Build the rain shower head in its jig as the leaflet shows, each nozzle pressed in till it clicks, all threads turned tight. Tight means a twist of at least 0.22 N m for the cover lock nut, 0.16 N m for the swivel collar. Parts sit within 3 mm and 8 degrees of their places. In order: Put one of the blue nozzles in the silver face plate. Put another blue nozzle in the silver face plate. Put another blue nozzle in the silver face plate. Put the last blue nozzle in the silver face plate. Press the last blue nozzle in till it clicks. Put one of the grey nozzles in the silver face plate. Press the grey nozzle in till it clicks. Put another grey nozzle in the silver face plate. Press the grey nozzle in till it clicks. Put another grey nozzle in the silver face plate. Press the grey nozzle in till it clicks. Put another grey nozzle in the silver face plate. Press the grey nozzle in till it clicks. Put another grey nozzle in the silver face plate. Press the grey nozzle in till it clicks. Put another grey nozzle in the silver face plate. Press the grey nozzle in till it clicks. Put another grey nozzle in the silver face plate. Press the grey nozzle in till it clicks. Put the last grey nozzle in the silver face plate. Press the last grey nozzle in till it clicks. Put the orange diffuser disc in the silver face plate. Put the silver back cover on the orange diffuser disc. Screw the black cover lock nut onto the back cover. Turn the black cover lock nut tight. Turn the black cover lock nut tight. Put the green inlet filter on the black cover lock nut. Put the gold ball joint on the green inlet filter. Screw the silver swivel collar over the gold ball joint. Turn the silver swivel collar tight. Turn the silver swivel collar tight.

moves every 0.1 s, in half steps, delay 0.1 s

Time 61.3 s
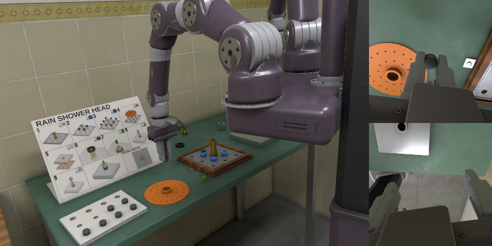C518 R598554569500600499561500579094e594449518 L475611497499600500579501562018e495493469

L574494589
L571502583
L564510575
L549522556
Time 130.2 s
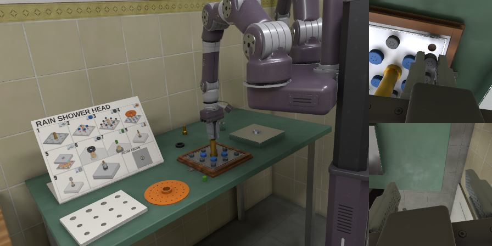C518 R619554615500600500561500579094e615448564 L521616541500600499579500561017e530493517

hold
hold
L500512497
L498524499
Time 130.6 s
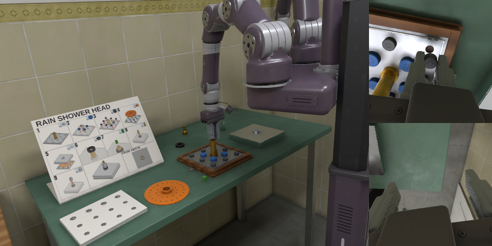C518 R619553615500600500561500579094e615448564 L521617541500600500579500561018e529494517

L498528499
L500522497
L500516497
L500512497
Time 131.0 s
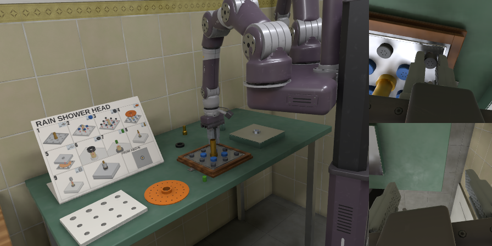C518 R619554615500600500561500579094e615448564 L521622541500600500579500561018e529499519

L500512497
L500508497
L500504497
hold
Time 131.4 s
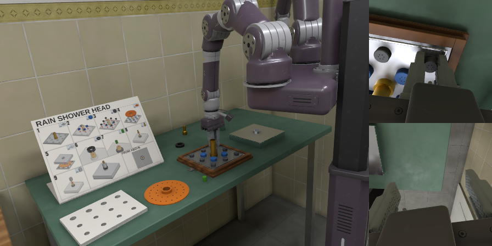C518 R619554615500600500561500579094e615448564 L521624541500600500579500561018e529501519

hold
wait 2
L500490497
L500480497
L501472498
